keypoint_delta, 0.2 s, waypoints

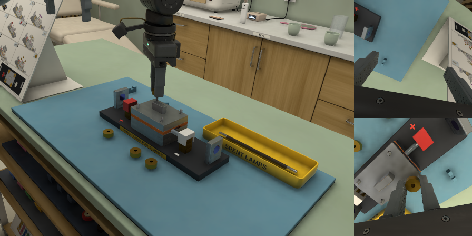R -26 295 680, 0 100 0, -32 0 95, 24. L -259 161 809, 0 100 0, -87 0 49, 110. Camera 1258, 3 48 88, 100 -7 0

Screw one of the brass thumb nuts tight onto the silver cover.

R500500500497500510504500491 L500500500500500499500500499
